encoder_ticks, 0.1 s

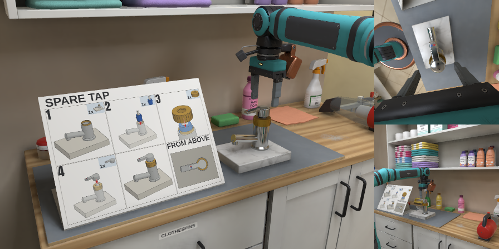R joints 1 -11 98 0 93 84, 537 -9 200, 0 0 -100, 100 8 0, 83. Base. Camera -275 599 486, 86 -37 -35, -40 -92 0
2060,1921,3165,2049,3106,3009,83,0,0,2048

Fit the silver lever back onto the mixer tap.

2060,1903,3146,2049,3144,3009,100,0,0,2048
